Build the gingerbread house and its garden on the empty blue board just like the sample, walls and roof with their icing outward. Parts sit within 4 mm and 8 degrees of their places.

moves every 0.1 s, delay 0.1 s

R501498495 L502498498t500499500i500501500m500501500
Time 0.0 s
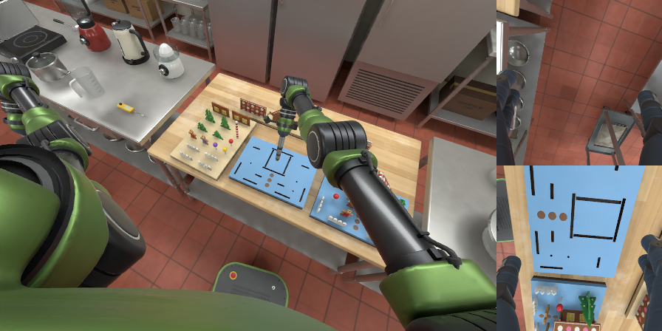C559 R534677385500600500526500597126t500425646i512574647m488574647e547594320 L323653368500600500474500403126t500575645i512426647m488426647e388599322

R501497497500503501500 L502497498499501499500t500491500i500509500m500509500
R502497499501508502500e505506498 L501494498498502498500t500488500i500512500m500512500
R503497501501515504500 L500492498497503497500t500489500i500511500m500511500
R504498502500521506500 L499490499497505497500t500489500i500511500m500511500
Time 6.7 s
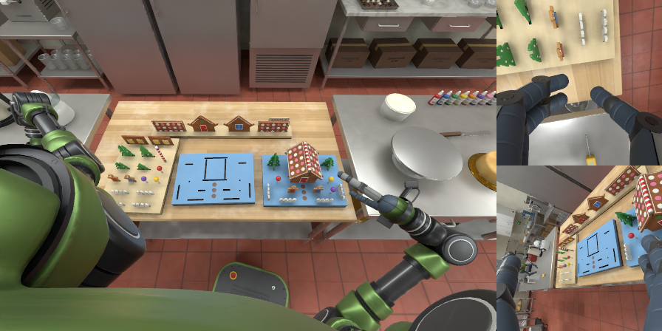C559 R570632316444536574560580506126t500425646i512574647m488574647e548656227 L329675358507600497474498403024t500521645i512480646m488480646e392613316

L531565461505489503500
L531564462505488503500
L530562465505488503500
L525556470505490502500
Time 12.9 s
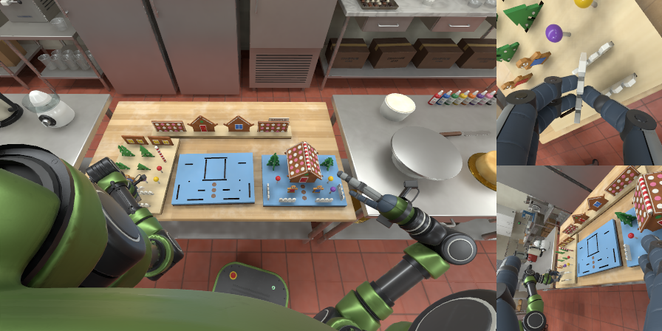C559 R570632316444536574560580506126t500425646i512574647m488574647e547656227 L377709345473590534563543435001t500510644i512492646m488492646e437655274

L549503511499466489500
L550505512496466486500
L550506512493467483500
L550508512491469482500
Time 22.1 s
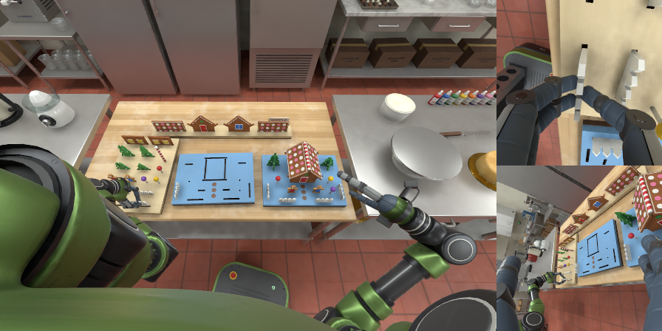C559 R570632316444536574560580506126t500425646i512574647m488574647e547656227 L375720337517598491505508600001t500510644i512492646m488492646e434655273

hold
L506490499
L515483499
L531479500500499500500
L546480501500497500500
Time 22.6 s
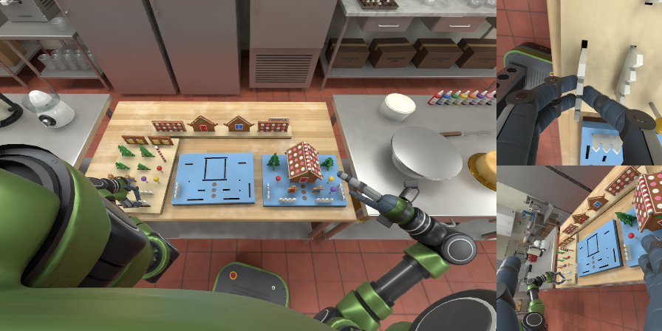C559 R570632316444536574560580506126t500425646i512574647m488574647e548656227 L377718337517598491505508600001t500510644i512492646m488492646e435655272

L562485502500496500500
L573489503500496500500
L580493504500496500500
L582496505500497500500
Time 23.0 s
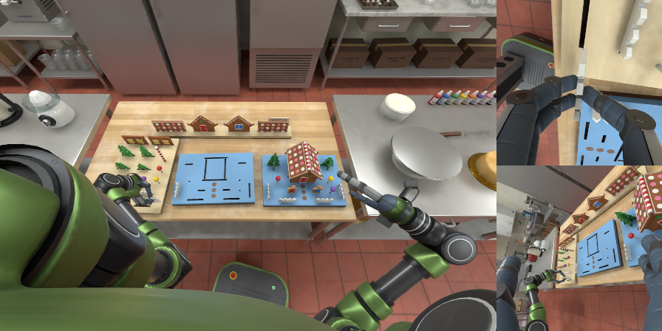C559 R570632316444536574560580506126t500425646i512574647m488574647e547656227 L394713338517598492501508600001t500510644i512492646m488492646e446656264

L581500506500497500500
L577504508
L566511510501499499500
L553517511502501499500
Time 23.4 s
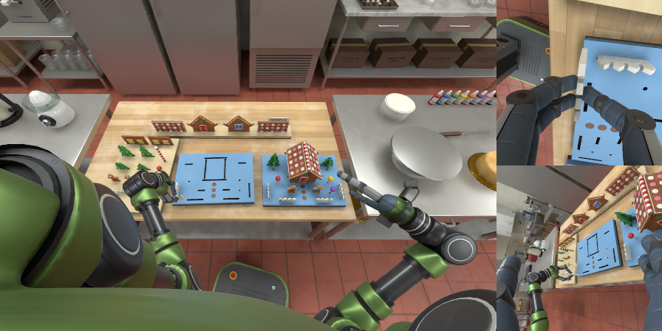C559 R570632316444536574560580506126t500425646i512574647m488574647e547656227 L421712341516598492498509600001t500510644i512492646m488492646e453656252

L535521509
L520521505
L509515502
hold
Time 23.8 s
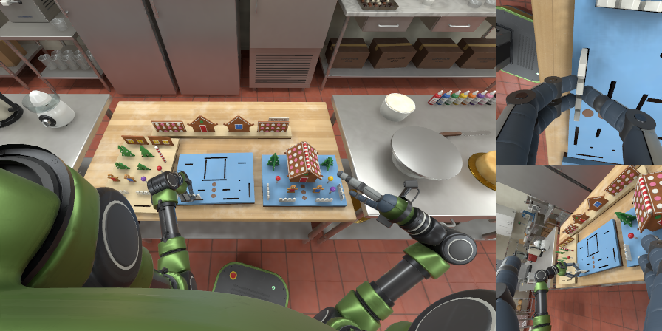C559 R570632316444536574560580506126t500425646i512574647m488574647e547656227 L435718344516598493499508600001t500510644i512492646m488492646e452655248

Lt500486494i500512494m500512494
hold
hold
hold
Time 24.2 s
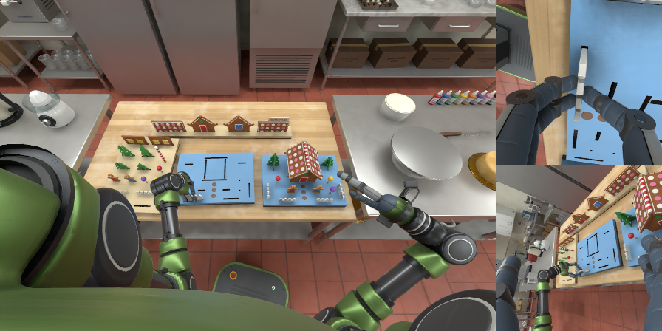C559 R570632316444536574560580506126t500425646i512574647m488574647e547656227 L436721344517598493499507600001t500510645i512492646m488492646e452655248

L499500499
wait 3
L499500499501500500500
L499501498502500500500
L500502498
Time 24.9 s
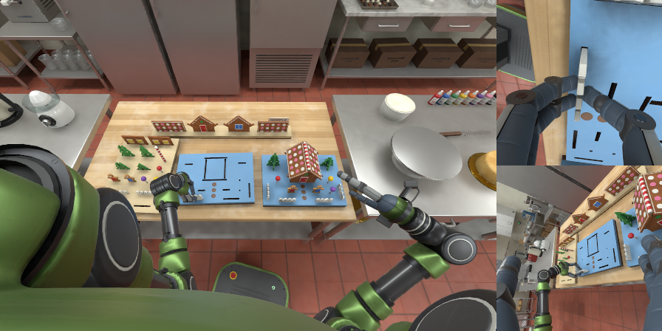C559 R570632316444536574560580506126t500425646i512574647m488574647e547656227 L436721344517598494499507600001t500510645i512492646m488492646e452655248

L500504498
L500505499
L500505499
hold
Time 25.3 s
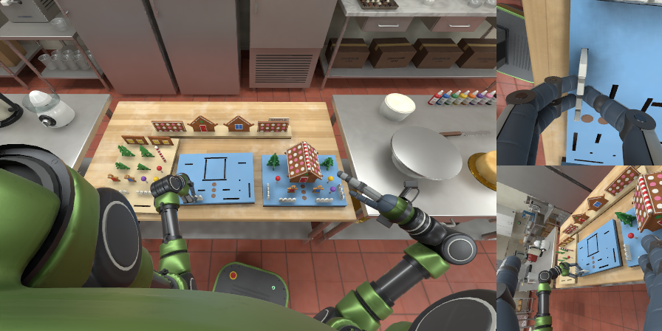C559 R570632316444536574560580506126t500425646i512574647m488574647e547656227 L436722344517598495499506600001t500510645i512492646m488492646e453655248

hold
hold
hold
L499504499
L499508499t500489496i500509496m500509496
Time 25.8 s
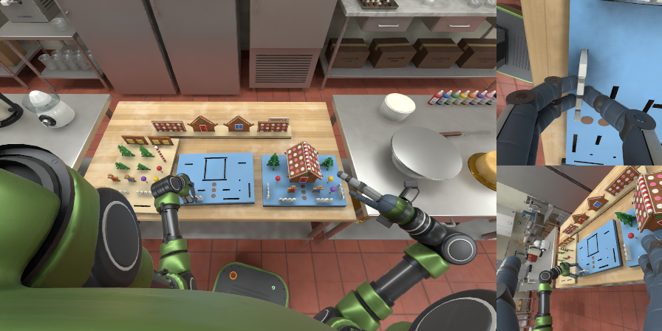C559 R570632316444536574560580506126t500425646i512574647m488574647e547656227 L436723344517598495499506600001t500510645i512492646m488492646e453655248

L499508499t500496499i500503499m500503499
Lt500501500i500499500m500499500
L500502499t500502500i500498500m500498500
Lt500503500i500497500m500497500
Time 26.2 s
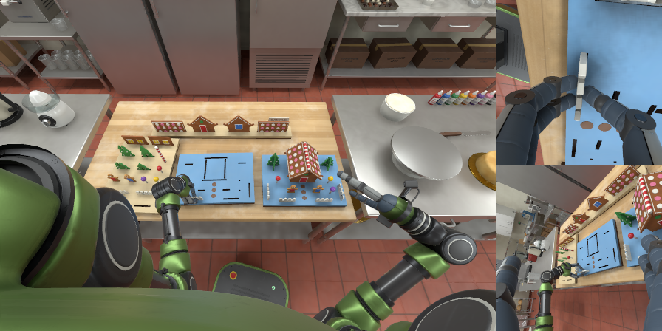C559 R570632316444536574560580506126t500425646i512574647m488574647e547656227 L436725344517598495499506600004t500511645i512490647m488490647e453655248

Lt500504500i500496500m500496500
Lt500509500i500491500m500491500
Lt500507500
Lm500494500
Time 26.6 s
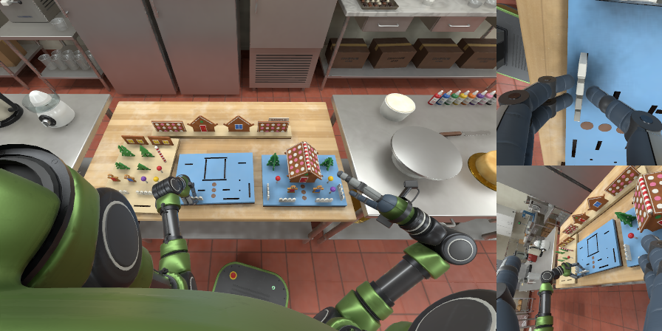C559 R570632316444536574560580506126t500425646i512574647m488574647e547656227 L436725344517598495499506600017t500518645i512484646m488484646e453655248

hold
L500497499
L499489499i500499500
L497480500
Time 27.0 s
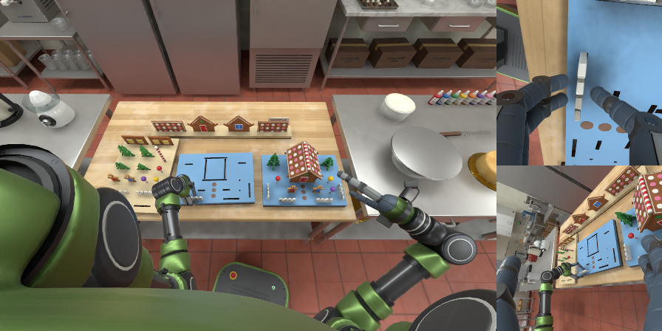C559 R570632316444536574560580506126t500425646i512574647m488574647e547656227 L436725344517598495499506600023t500521645i512481646m488480646e453655248

L489474501500500501500
L477472502
L461476504500500502500
L446481505500500503500
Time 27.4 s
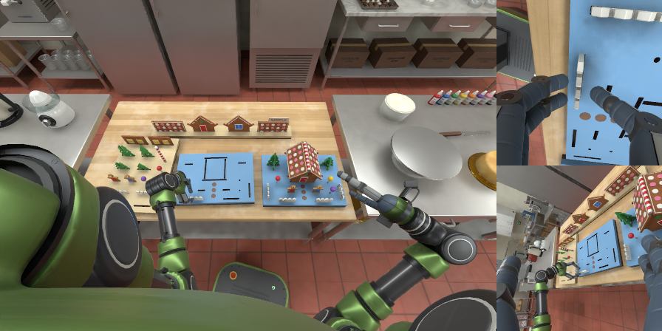C559 R570632316444536574560580507126t500425646i512574647m488574647e547656227 L431717345516599495499505600024t500521645i512480646m488480646e453655249

L434487507499501504500
L425491507499501505500
L421494508499502505500
L419495508499502505500
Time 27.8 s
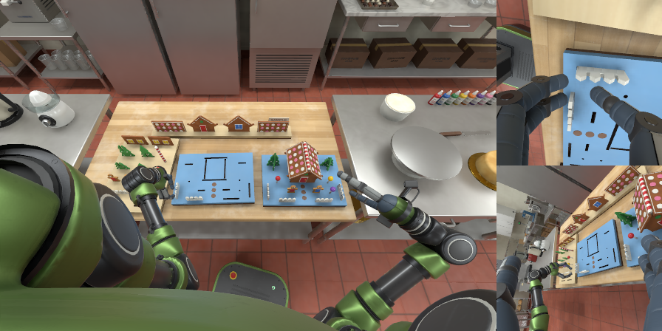C559 R570632316443536574560580507126t500425646i512574647m488574647e547656227 L410713347512599494499506600024t500521645i512480646m488480646e450656258

L419496507499502504500
L419496507499502505500
L419497507500502505500
L419498507500502505500
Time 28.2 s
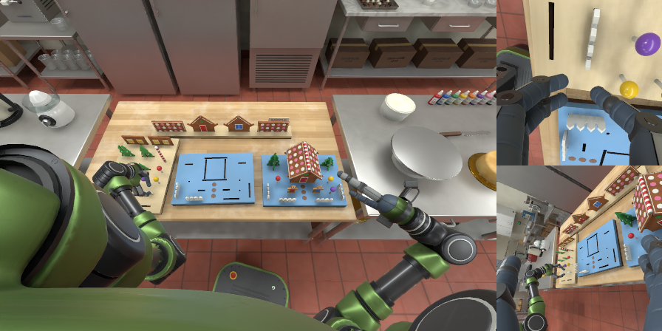C559 R570632316444536574560580506126t500425646i512574647m488574647e547656227 L383712350507599493501507600024t500521645i512480646m488480646e439656271

L422500506500502504500
L426503505500502504500
L437508504500502504500
L449513502500501504500
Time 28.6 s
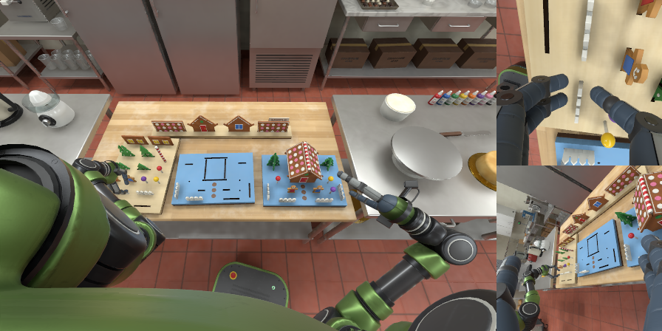C559 R570632316444536574560580507126t500425646i512574647m488574647e548656227 L357713352503600493503507600024t500521645i512480646m488480646e424651283

L466516500
L481517499500500502500
L492512498
L497507498
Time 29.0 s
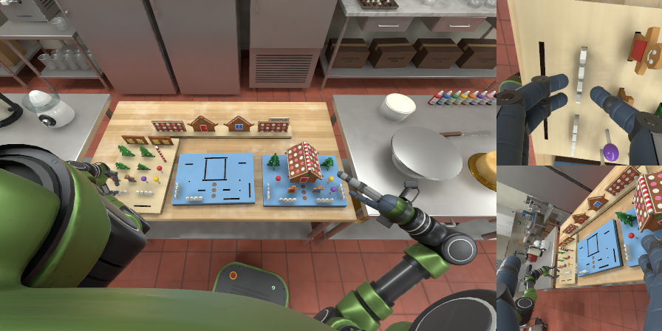C559 R570632316444536574560580506126t500425646i512574647m488574647e548656227 L346718353500600492504508600024t500521645i512480646m488480646e414646288

L499502499500500501500
hold
hold
hold
hold
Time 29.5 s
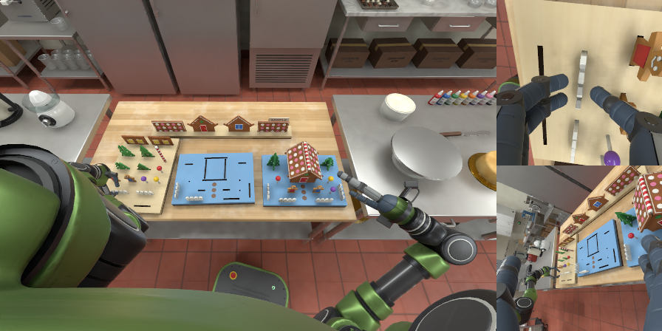C559 R570632316444536574560580506126t500425646i512574647m488574647e548656227 L346720353500600492504508600024t500521645i512480646m488480646e413645289

L501498499
L502498499
hold
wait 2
L501506499
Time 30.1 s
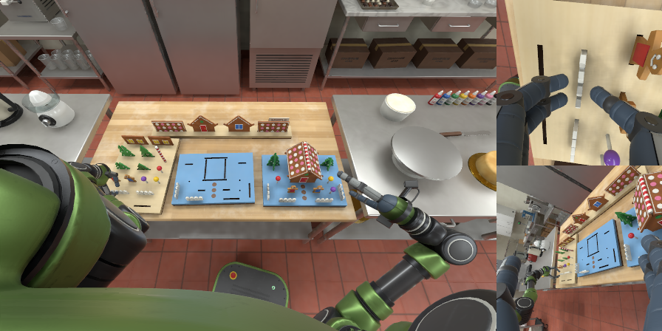C559 R570632316444536574560580506126t500425646i512574647m488574647e548656227 L346720353500600492504508600024t500521645i512480646m488480646e413645288

L501513499
L501518499
L501518499500500501500
hold
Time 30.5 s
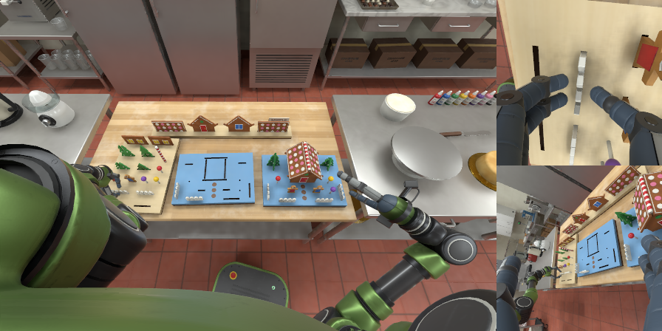C559 R570632316444536574560580506126t500425646i512574647m488574647e548656227 L346724353500600492504508600024t500521645i512480646m488480646e412645289

L501506498
hold
Lt500496500i500504500m500504500
L501499499t500495500i500505500m500505500
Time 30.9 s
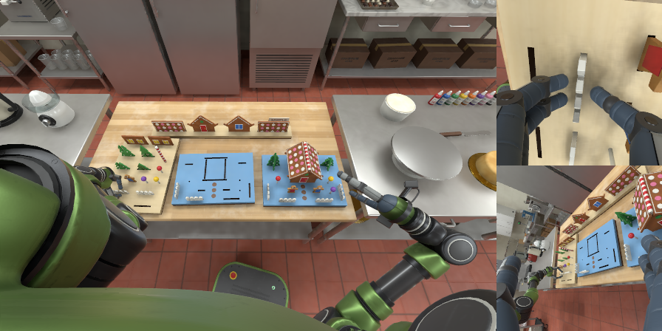C559 R570632316444536574560580506126t500425646i512574647m488574647e548656227 L346726353499600492504508600023t500521645i512480646m488480646e412644289

Lt500495500
Lt500495500i500505500m500505500
Lt500495500i500505500m500505500
Lt500495500i500505500m500505500
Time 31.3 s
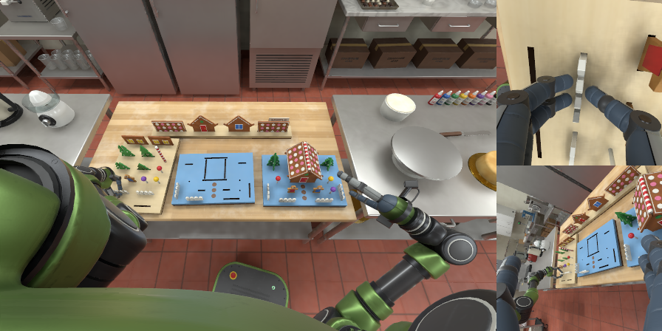C559 R570632316444536574560580506126t500425646i512574647m488574647e548656227 L346726353499600492504508600011t500514645i512486647m488486647e412644289

Lt500495500i500505500m500505500
Lt500495500i500505500m500505500
Lt500499500i500501500m500501500
Lt500494497i500505498m500505498
Lt500488493i500509495m500509495
Lt500484491i500512494m500512494
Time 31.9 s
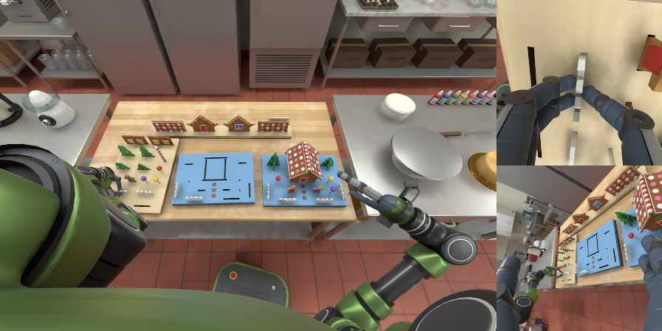C559 R570632316444536574560580506126t500425646i512574647m488574647e548656227 L346726353499600492504508600004t500510646i512490647m488490647e412644290

L501498499t500485493
L501493499m500512495
L501487499
L500482499
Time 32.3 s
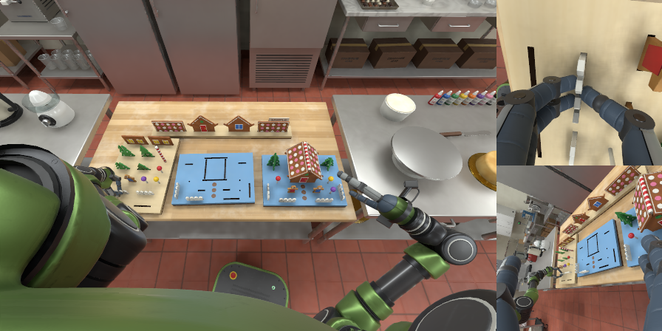C559 R570632316444536574560580506126t500425646i512574647m488574647e548656227 L346726353499600492504508600001t500509645i512491646m488491646e412644289

L501480499
L500485499
hold
L500496499
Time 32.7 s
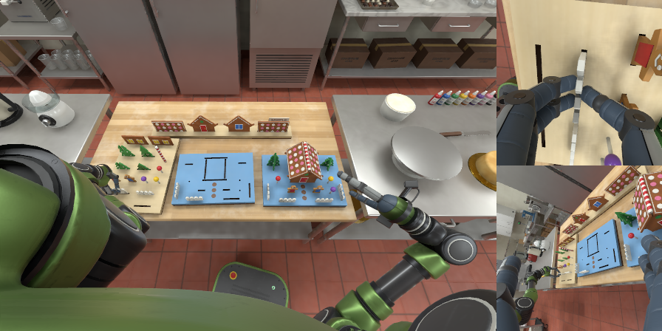C559 R570632316444536574560580506126t500425646i512574647m488574647e548656227 L346721353499600492504508600001t500509645i512491646m488491646e413645288

hold
L501498499
hold
L504493499500501500500
L508483499500502499500
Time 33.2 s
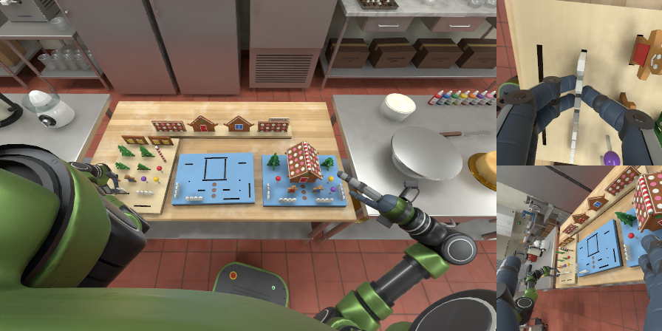C559 R570632316444536574560580506126t500425646i512574647m488574647e548656227 L346720353499600492504508600001t500509645i512491646m488491646e413645288

L519474500500506499500
L534470500500510499500
L551471501500515499500
L566477501500519500500
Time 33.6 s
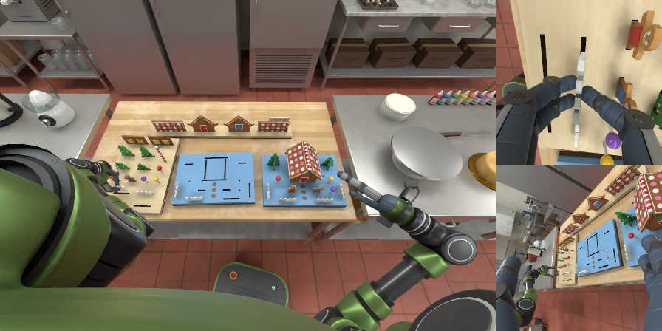C559 R570632316444536574560580506126t500425646i512574647m488574647e548656227 L351713353499600492509508599001t500509645i512491646m488491646e417647286

L576483501500521500500
L581490501500522500500
L583494501500523500500
L583498500500523500500
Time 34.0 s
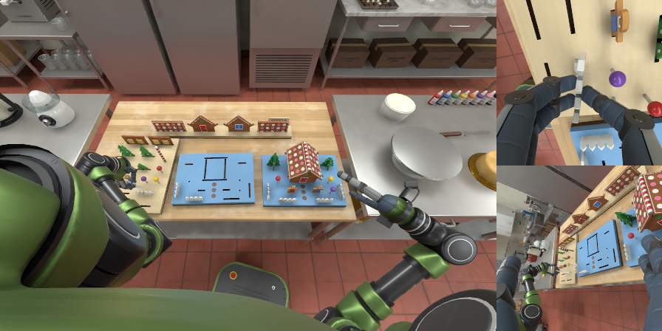C559 R570632316444536574560580506126t500425646i512574647m488574647e547656227 L374707354497600492531508595001t500509645i512491646m488491646e430653280

L582500500500523500500
L581501500500523500500
L581501501500522499500
L580501500500522499500
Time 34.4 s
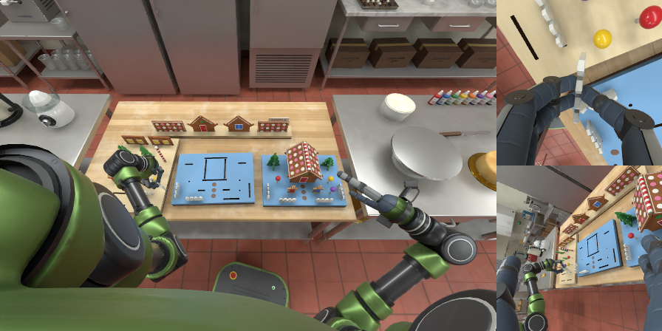C559 R570632316444536574560580506126t500425646i512574647m488574647e547656227 L401707355494600493555509583001t500509645i512491646m488491646e442656272

L580502500500522499500
L581502500500523499500
L582503501500523499500
L582503501500523499500
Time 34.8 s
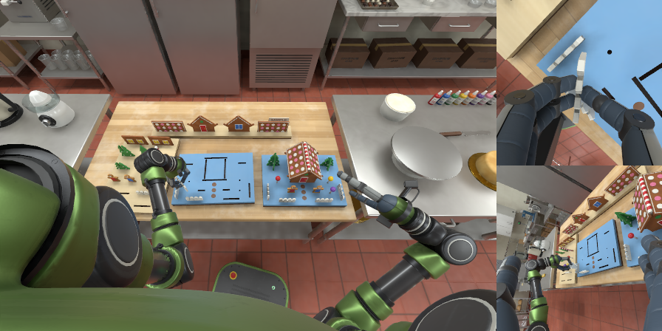C559 R570632316444536574560580506126t500425646i512574647m488574647e547656227 L427707355493600495574509567001t500509645i512491646m488491646e447656265

L583504501500523499500
L583504500500523499500
L584505500500523499500
L584505500500523499500
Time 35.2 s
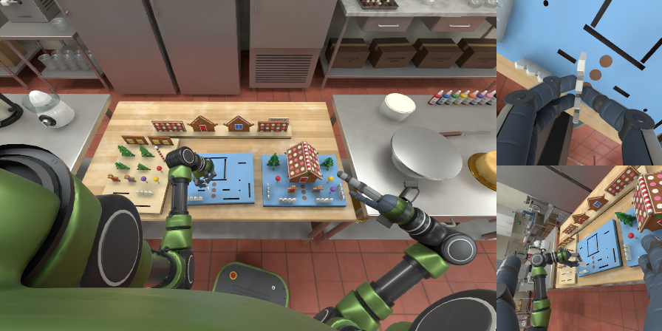C559 R570632316444536574560580506126t500425646i512574647m488574647e547656227 L454709356491600496589509545001t500509645i512491646m488491646e448656264

L583507501500523499500
L581509500500522499500
L574513501500520499500
L563518500500517499500
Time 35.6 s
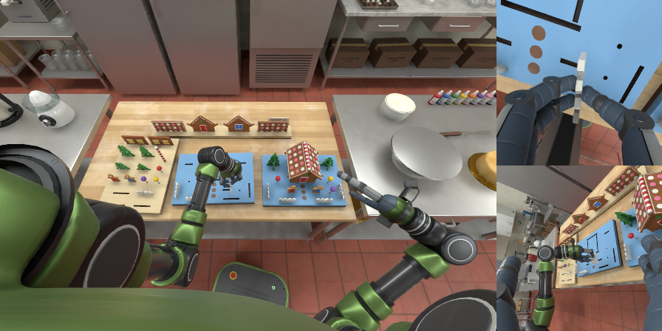C559 R570632316444536574560580506126t500425646i512574647m488574647e547656227 L481711356490600499597510520001t500509645i512491646m488491646e450656269

L546521500500513499500
L529522500500508499500
L515518500
hold
